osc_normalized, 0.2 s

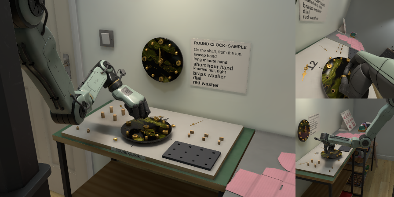R 623 -140 922, 15 -18 -97, -45 -89 10, 0, tips 22 41 129, 25 67 131, 8 52 82, -13 49 72. Base. Camera -572 -467 1517, 90 22 -38, 23 -97 -2

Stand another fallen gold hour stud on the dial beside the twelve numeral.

[0.023, -0.006, 0.002, 0.045, 0.129, 0.164, 1.00, 0.000, 0.000, 0.000, 0.000, 0.000, 0.000, 0.000, 0.000, 0.000, 0.000, 0.000, 0.000, 0.000, 0.000, 0.000]
